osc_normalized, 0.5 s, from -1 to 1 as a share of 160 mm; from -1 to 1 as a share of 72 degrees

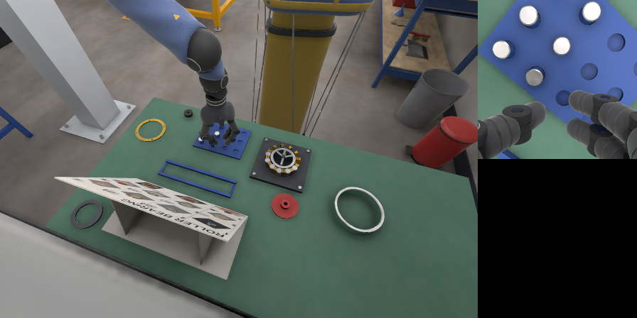R 541 -298 68, 0 0 -100, -42 91 1, 20, tips 0 -22 177, 15 21 178, -15 20 178. Base. Camera 1048 -172 707, -56 -6 -83, -11 99 0

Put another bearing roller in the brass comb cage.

[-0.070, -0.238, -0.066, 0.003, 0.001, -0.048, 0.73, 0.000, 0.000, 0.000, 0.000, 0.000, 0.000, 0.000, 0.000, 0.000, 0.000, 0.000, 0.000]
